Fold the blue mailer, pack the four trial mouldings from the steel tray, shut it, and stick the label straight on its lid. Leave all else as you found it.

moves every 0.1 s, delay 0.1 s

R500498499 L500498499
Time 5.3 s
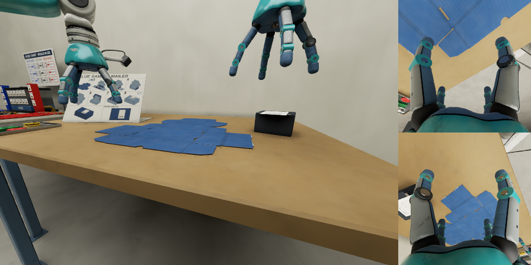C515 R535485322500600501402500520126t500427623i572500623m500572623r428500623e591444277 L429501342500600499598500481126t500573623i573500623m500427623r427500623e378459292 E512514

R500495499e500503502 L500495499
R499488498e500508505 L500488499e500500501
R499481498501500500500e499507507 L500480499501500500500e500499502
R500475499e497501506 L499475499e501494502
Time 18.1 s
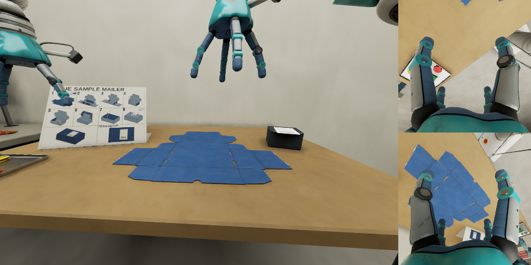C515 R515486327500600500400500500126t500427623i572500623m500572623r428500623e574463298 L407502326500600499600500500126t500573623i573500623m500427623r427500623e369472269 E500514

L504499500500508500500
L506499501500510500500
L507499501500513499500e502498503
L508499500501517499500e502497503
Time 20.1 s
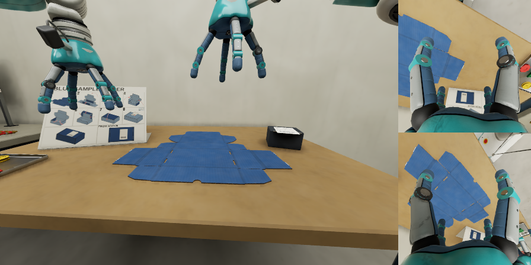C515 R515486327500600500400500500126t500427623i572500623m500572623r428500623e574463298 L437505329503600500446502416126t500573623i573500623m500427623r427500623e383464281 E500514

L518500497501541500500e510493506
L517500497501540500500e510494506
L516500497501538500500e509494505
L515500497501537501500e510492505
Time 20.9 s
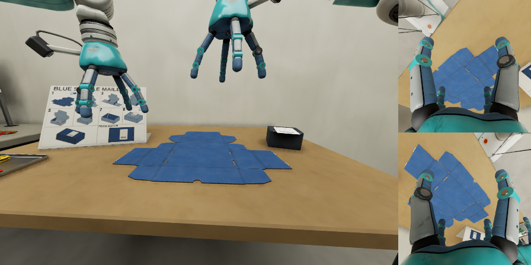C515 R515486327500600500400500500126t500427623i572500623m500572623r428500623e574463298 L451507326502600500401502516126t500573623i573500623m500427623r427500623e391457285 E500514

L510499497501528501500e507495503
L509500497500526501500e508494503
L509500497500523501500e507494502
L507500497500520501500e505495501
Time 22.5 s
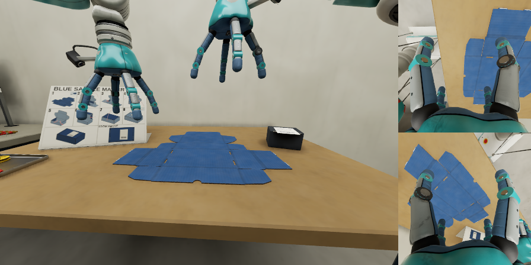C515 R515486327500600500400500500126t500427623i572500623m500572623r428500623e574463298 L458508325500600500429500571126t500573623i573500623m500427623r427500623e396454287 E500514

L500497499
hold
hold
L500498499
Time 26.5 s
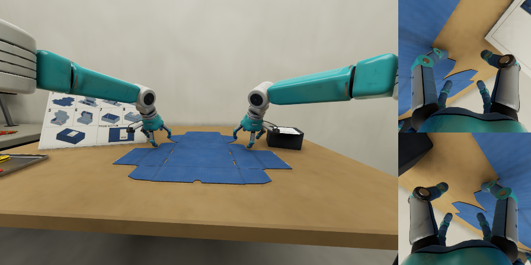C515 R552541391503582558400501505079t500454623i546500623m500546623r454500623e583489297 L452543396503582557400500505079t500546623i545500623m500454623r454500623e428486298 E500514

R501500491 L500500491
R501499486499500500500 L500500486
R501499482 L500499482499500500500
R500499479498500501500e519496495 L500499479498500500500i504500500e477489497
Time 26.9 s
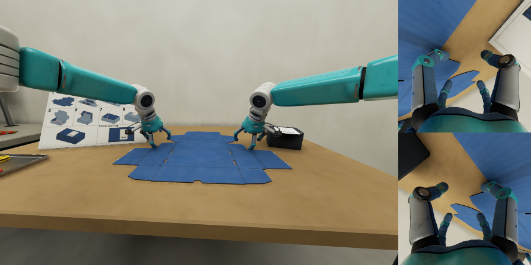C515 R552541386503582557400501505079t500454623i545500623m500546623r454500623e589489295 L452544391503582557400500505079t500546623i543500623m500454623r454500623e419484298 E500514

R500499476i502500500 L500499477498500500500e478489497
R500499473498500500500i503500500 L500499474498500500500i506500500e477490496
R500500471497500500500i504500500 L499499472498500500500e477491495
R499500471497500500500 L499499471497500500500i507500500e479491494
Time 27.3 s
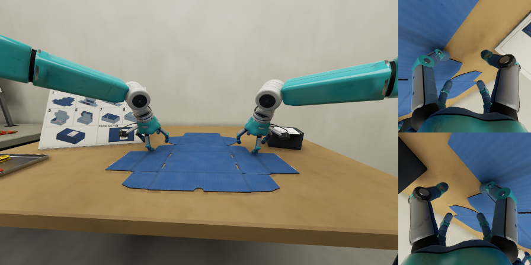C515 R552541375503584555400500505079t500454623i543500623m500546623r454500623e598488293 L452544381502584554400500505079t500546623i543500623m500454623r454500623e409479296 E500514

R499500470497501500500i506500500 L499500470i507500500e480493494
R500500470i506500500 L500500470498500500500i507500500e482493494
R500500470498500500500i507500500 L500500471497500500500
R500500473497500500500 L500500474i507500500
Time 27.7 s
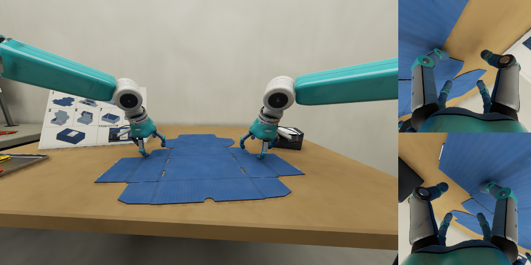C515 R552542363503585552400501506079t500454623i544500623m500546623r454500623e606487289 L452544368502586551400500505079t500546623i545500623m500454623r454500623e401475293 E500514

R499500476 L499500476498500500500i507500500
R499500479498500500500 L499500479498500500500
R500500483 L500499484
R501497492499500501500 L500496492499500500500
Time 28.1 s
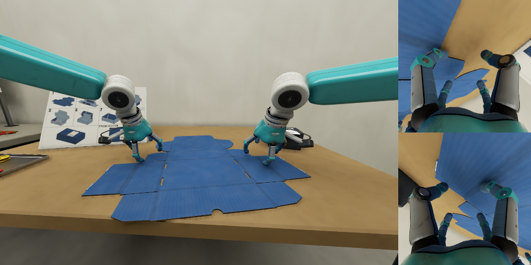C515 R552542354503587550400501506079t500454623i545500623m500546623r454500623e610487287 L451544359502587549400500505079t500546623i547500623m500454623r454500623e396474291 E500514

R502492500 L499492500i506500500
R501483502500500500500 L499482502i504500500
R500474498i499500500 L499473498i498500500
R499465492i497500500 L499465492i495500500
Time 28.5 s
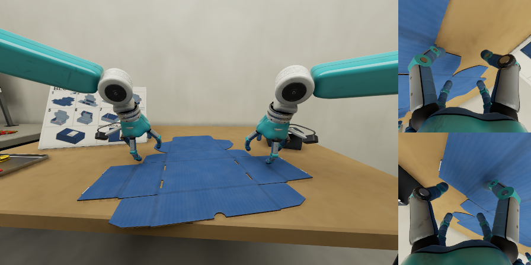C515 R552536353503587549400500506079t500454623i550500623m500546623r454500623e611484287 L451538359502587549400500505079t500546623i552500623m500454623r454500623e395471290 E500514

R499463489e502490499 L499463489e493477493
R500475492e504484498 L500475492
R501491496 L500491496
L500499499i499500500
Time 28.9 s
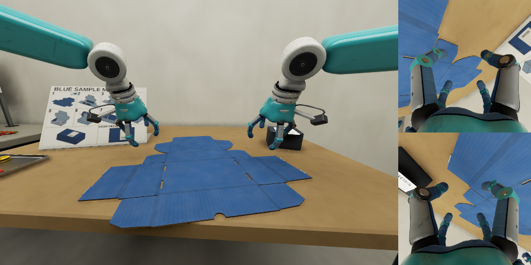C515 R552526351503587549400500506079t500454623i547500623m500546623r454500623e612478286 L451528356502587549400500505079t500546623i547500623m500454623r454500623e393465289 E500514

hold
hold
L500498499
R498502508498498500500 L499501501498499500500
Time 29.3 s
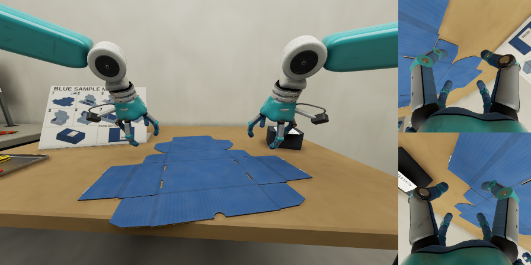C515 R552526350503587549400500506079t500454623i547500623m500546623r454500623e612478286 L451528356502587549400500505079t500546623i547500623m500454623r454500623e393464288 E500514

R496508522494495500500 L498507505494496500500
R495513532492493500500 L497512508491493500500
R494514535491493500500 L497513509490492499500
R494513535491493499500 L497514507491492499500
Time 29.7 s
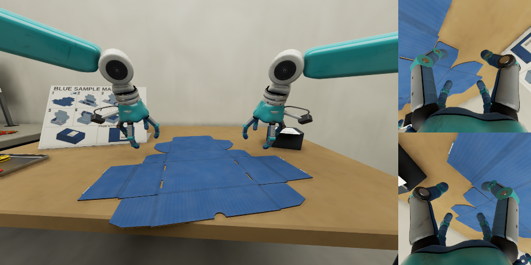C515 R550531362499592539400500497079t500454623i547500623m500546623r454500623e603480291 L450533359499592538400501496079t500546623i547500623m500454623r454500623e398467291 E500514

R494512535492493499500 L497516507491492500500
R495516532493493500500 L497518506492493500500
R496520528494494500500 L499518505494495500500
R498521519496496500500 L498517503496497500500
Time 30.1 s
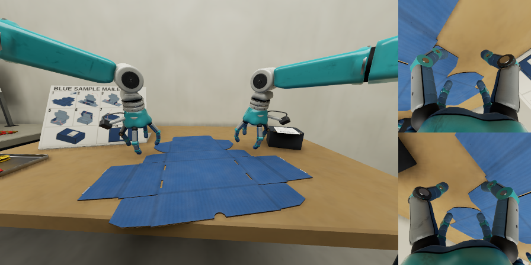C515 R547540377496596526401500486079t500454623i547500623m500546623r454500623e584484297 L449542362496596526401500486079t500546623i547500623m500454623r454500623e404473294 E500514

R499518509498498500500 L499513501
R501514502 L500510500500499500500
R501509499 L501507499
R501507497 L500504497
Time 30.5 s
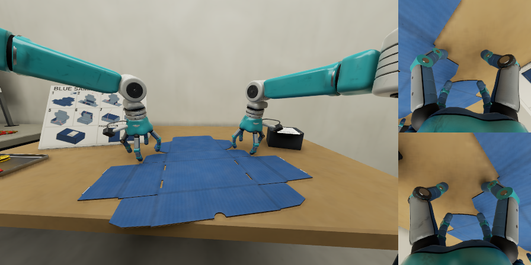C515 R547545378495597525401499484079t500454623i545500622m500546623r454500623e577488298 L448546362496597525401500485079t500546623i547500623m500454623r454500623e406476295 E500514

R501506495 L501502495
R502506491501501499500 L502500494500501500500
R503505486501503499500i505500502 L503500494500503500500
R504504481500505500500i509500502 L503499496500504500500
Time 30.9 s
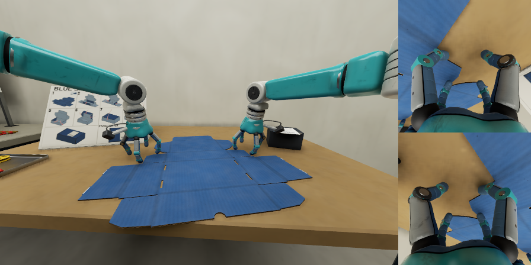C515 R548546374497597526401500487079t500454623i537500621m500546623r454500623e582488297 L449547360497597526401500487079t500546623i544500623m500454623r454500623e405476295 E500514

R506503478500506500500i513500503 L503499499500505500500i503500500
R507503476500506500500i516500503e529499493 L503499500500506500500i504500500e502497499
R507504474500507500500i517500502e528499491 L504499499500507500500
R507504473500507500500i519500502e526499491 L504499499501507500500i504500501
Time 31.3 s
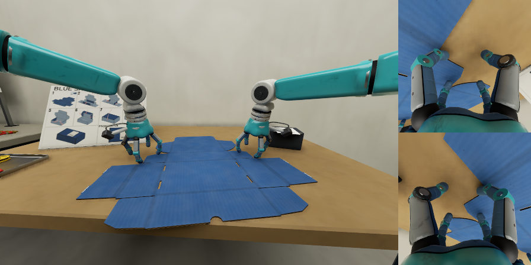C515 R550546365499596526400500496079t500454623i537500622m500546623r454500623e593487295 L451547360499597525400500496079t500546623i545500623m500454623r454500623e405476295 E500514

R506505474500507500500i521500501 L504499499501506500500i504500501
R505505476499507500500i523500501 L504499500500506500500
R504505478499506500500i524500500 L504500500500505500500
R504504485i525500499 L503498500500503500500
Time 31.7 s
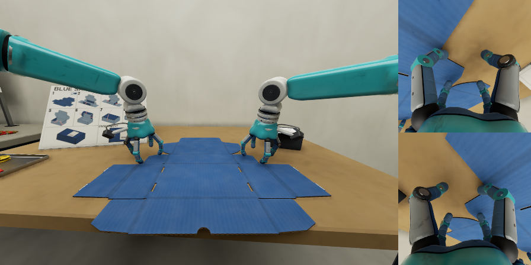C515 R551545357500597526400499504079t500454623i541500623m500546623r454500623e601487292 L452547360501597526400500504079t500546623i546500623m500454623r454500623e405476295 E500514

R505501493500502499500i525500499 L501495502
R505495498i524500498 L499489503i503500500
R503485498 L498479500i499500500
R501473495i511500498 L499470495
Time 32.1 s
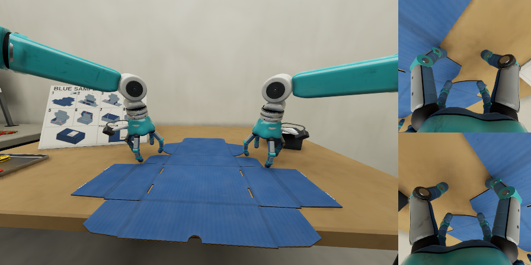C515 R552543356502597525400500506079t500454623i562500622m500546623r454500623e602485291 L452543360501597525400500505079t500546623i549500624m500454623r454500623e404474294 E500514

R500462490i491500501 L499463490
R500467489i484500502 L499467489i498500500
R500482493i484500501 L499482493
Ri490500500 L500495498
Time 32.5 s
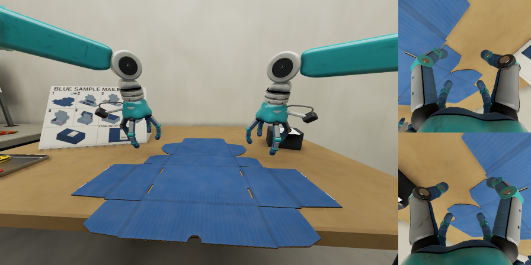C515 R552531353502597526400500506079t500454623i550500623m500546623r454500623e605479290 L451531357501597526400500505079t500546623i547500624m500454623r454500623e401467293 E500514

Ri495500500 L500499500500501500500
hold
hold
R484496485501504505500 L519502495496505501500t500508500i507500500m500492500r492500500
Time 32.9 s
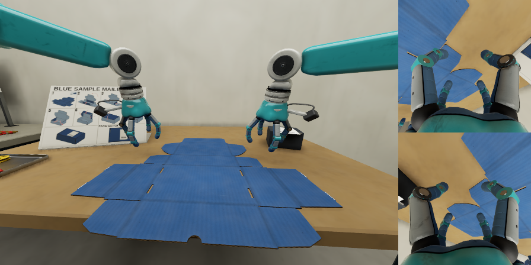C515 R552531353502597526400500506079t500454623i547500623m500546623r454500623e605479290 L452531357501597526400500506079t500546623i546500624m500454623r454500623e401467293 E500514

R468495471501509511500 L538505492493511502500t500514500i513500500m500487500r487500500
R463494464501511513500 L547506489491514502500t500512500e539504512
R463494464501511513500 L545506489491513502500
R461494464502510513500e500503500 L544506490491513502500i503500499
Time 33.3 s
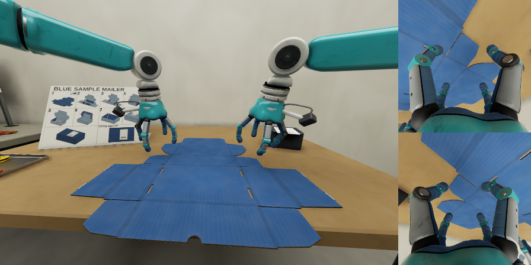C515 R537529339489595529403483520079t500454623i547500623m500546623r454500623e607482289 L469534353502599513403499523104t500559623i558500624m500442623r442500624e416470297 E500514

R462495465502510512500e496505502 L544508490491513502500
R462495465501511512500 L541513490492512502500
R462494464501511513500 L535520491494511502500r499500500
R462494464501510513500 L521523494496507501500
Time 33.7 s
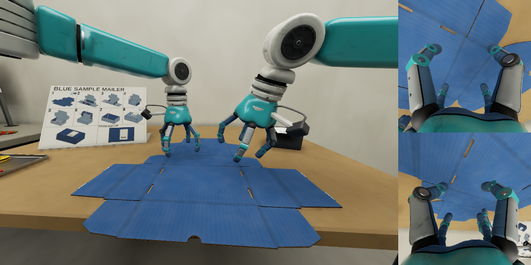C515 R521527324477591534412465534079t500454623i547500623m500546623r454500623e603485291 L486540349500600501409500541105t500559623i559500623m500441623r441500623e435476299 E500514

R461494465501510513500 L509522497
R461494465501511513500 L501518500
R461495464502511513500 L499514500
R462495464502511512500 L500510499
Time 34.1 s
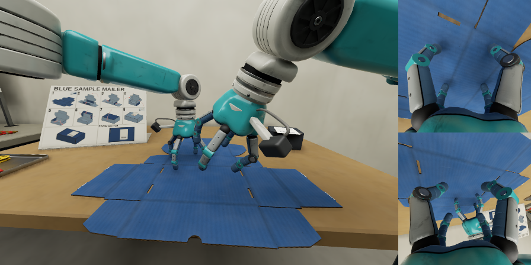C515 R504525310465585540427449545079t500454623i547500623m500546623r454500623e593491294 L489549349500600499410500543105t500559623i559500623m500441623r441500623e439481298 E500514

R462495464501510512500 L500507499
R462496465501510513500 L500506499
R464502466501510512500
R473517471501508509500 Lm500499500
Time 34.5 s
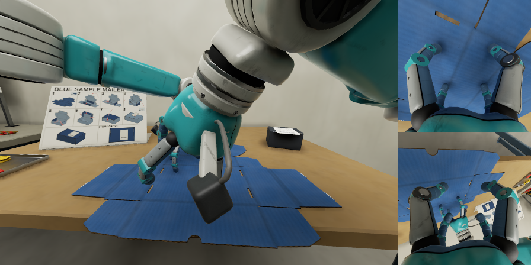C515 R487525295457577548445436554079t500454623i547500623m500546623r454500623e576499296 L489549350501600500410501543105t500559623i560500623m500441623r441500623e439482299 E500514

R483528477501505506500 L500506498500500501500i500500501r499500500
R493521487
R498508495
Re500497501
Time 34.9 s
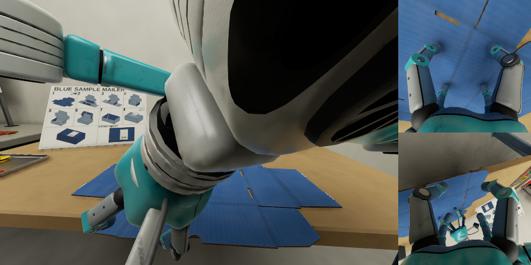C515 R483533289456574550451433556079t500454623i547500623m500546623r454500623e570507294 L489549349500600500410500543105t500559623i560500623m500441623r441500623e439482298 E500514

hold
Lm500499501
hold
Lr498500500
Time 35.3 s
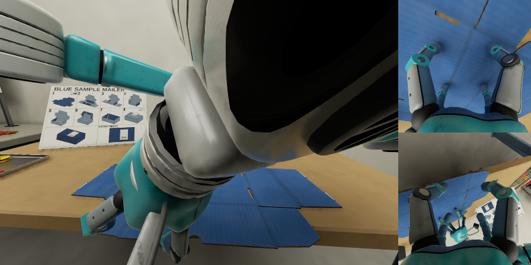C515 R483533288456574550451433556079t500454623i547500623m500546623r454500623e570506294 L489549349501600500410501543105t500559623i559500623m500441623r441500623e439482298 E500514

R500499501
hold
R500499501
Lm500498500
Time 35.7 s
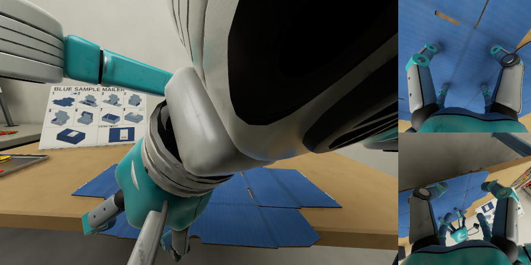C515 R483533289456574550451433556079t500454623i547500623m500546623r454500623e570506294 L489549349501600500410501543105t500559623i559500623m500441623r440500623e439482298 E500514

hold
hold
R500511502
R500523503
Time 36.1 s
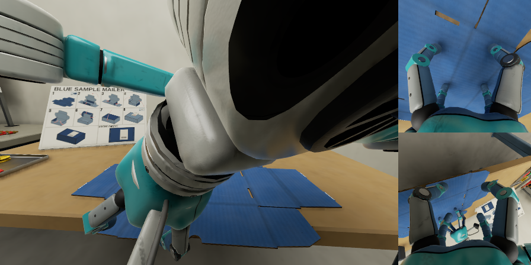C515 R483535289455574550451433556079t500454623i547500623m500546623r454500623e571507294 L489549349501600500410501543105t500559623i559500623m500441623r440500623e439482298 E500514

R501527504
R501523505
R501516507
R501510510
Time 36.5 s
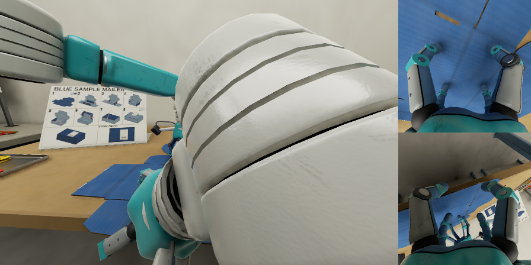C515 R483545292456574550451433556079t500454623i547500623m500546623r454500623e574512291 L489549349501600500410501543105t500559623i559500623m500441623r440500623e439482298 E500514

R501503512
R501498512
R500491508 Lm500497500
R500486505e500489505 Lm500497499
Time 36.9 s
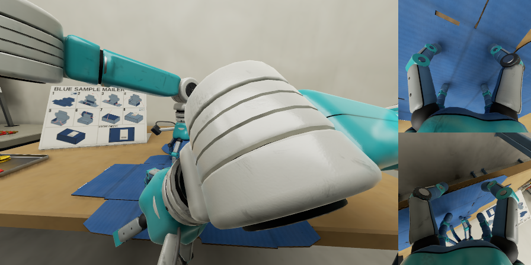C515 R483545296456574550451433556080t500452623i547500623m500546623r454500623e575511292 L489549349501600500410501543105t500559623i559500623m500441623r440500623e439482298 E500514

R501483505 Li501500501
R501481507t500503500
R501479511 Lm500500499
R501479515501499500500t500506501 Lm500502501r501500500
